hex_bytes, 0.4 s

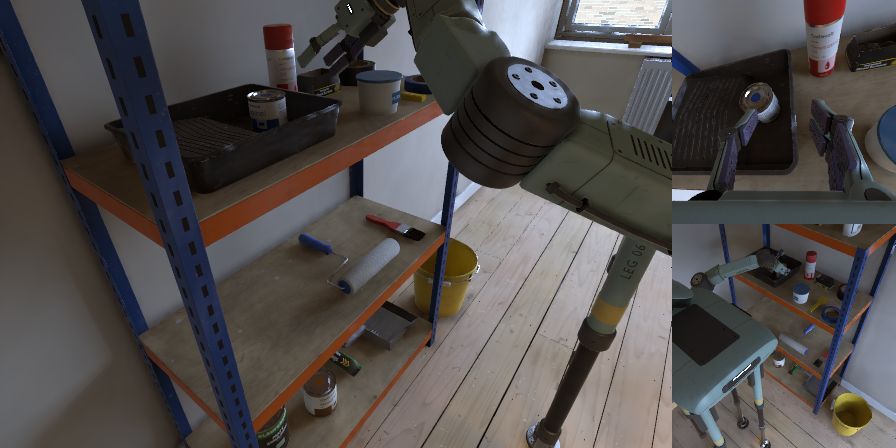R -34 142 784, -68 64 36, 63 26 73, 67. Camera 739, -2 54 84, 100 4 0

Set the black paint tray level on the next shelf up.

7817E46E0800800800558
